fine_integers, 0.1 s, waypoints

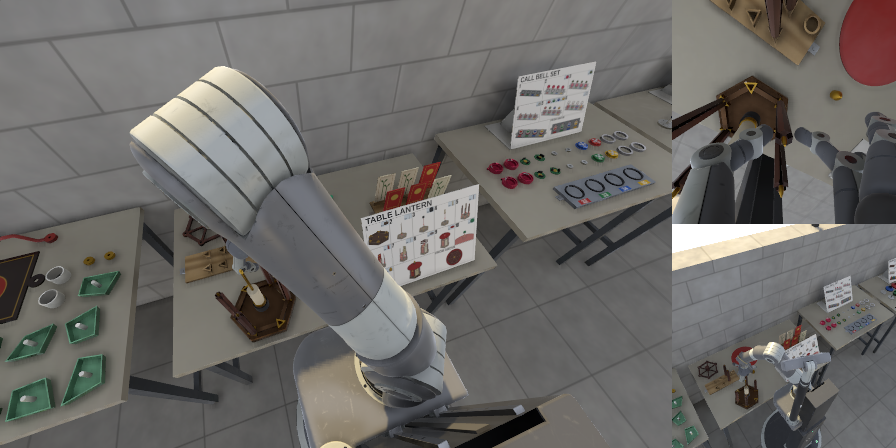R 450 218 955, 4 -5 -100, 50 -86 6, 28, tips 0 -27 175, 30 110 168, 0 25 178, -30 108 169. Base. Camera 9 133 1680, 55 -19 -81, -33 -95 0
45045,21840,95482,29792,7980,328,2843,0,-2708,17530,3034,10984,16841,0,2464,17760,-3034,10840,16892,0,0,0

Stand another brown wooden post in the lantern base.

45045,21840,95682,29660,8124,309,3014,0,-2745,17525,3034,12325,15846,0,2506,17756,-3034,12282,15932,66,5,-7
